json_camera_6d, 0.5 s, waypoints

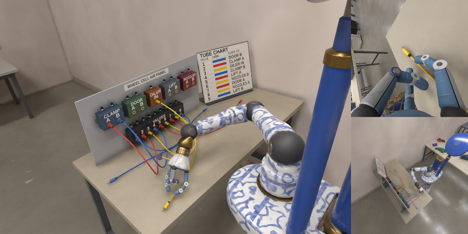R -16 301 1002, -30 94 -16, 40 28 87, 31, tips 0 28 103, 18 10 146, -18 11 147. Base. Camera 814, -9 -85 -51
{"arm": {"position": [-0.016, 0.301, 1.002], "rotation": [-0.865, -0.192, 0.463, 0.405, 0.278, 0.871], "gripper": 0.031, "thumb": [0.000, 0.028, 0.103], "index": [0.018, 0.010, 0.146], "middle": [-0.018, 0.011, 0.147]}, "base": [0.000, 0.000, 0.000]}

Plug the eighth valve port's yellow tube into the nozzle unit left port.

{"arm": {"position": [-0.029, 0.342, 0.993], "rotation": [-0.865, -0.194, 0.464, 0.405, 0.278, 0.871], "gripper": 0.031, "thumb": [0.000, 0.028, 0.103], "index": [0.019, 0.010, 0.146], "middle": [-0.018, 0.011, 0.147]}, "base": [0.000, 0.000, 0.000]}
